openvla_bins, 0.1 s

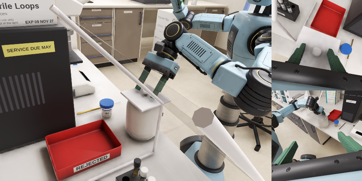R 158 -440 971, -11 83 -54, -99 -11 4, 110. L 35 1 661, -48 87 4, -69 -41 60, 60. Camera 508, 8 -86 -50

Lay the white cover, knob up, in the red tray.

128 128 128 128 128 128 255 128 128 128 128 128 128 47
